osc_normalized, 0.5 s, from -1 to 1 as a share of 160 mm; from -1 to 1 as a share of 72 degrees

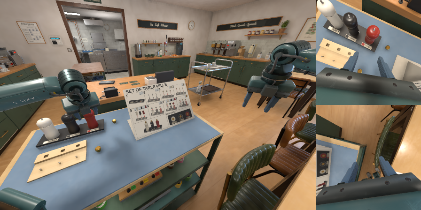R 578 -303 1079, 16 -6 -98, -37 -93 0, 62. L 435 420 1025, 31 38 -87, 77 -63 0, 56. Base. Camera 117 19 1311, 84 18 -51, 21 -98 0

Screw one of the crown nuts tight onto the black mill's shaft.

[0.000, 0.000, 0.000, 0.000, 0.000, 0.000, -0.14, -0.325, -0.285, -0.377, -0.207, 0.165, -0.004, 0.21, 0.000, 0.000, 0.000]
